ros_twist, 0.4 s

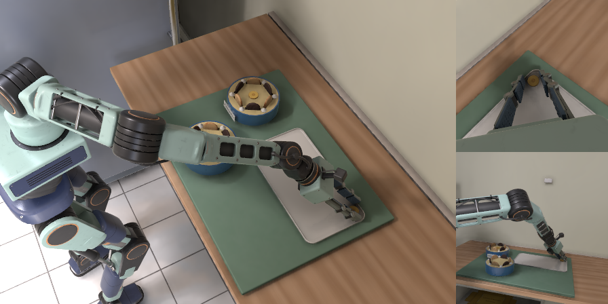R 569 -609 43, 51 -51 -70, -71 -71 0, 39. Camera -89 -897 1180, 36 45 -82, 79 -62 1

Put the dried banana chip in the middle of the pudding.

twist: {linear: {x: 0.000, y: 0.000, z: 0.000}, angular: {x: 0.00, y: 0.00, z: 0.00}}
gripper: {position: 0.028}
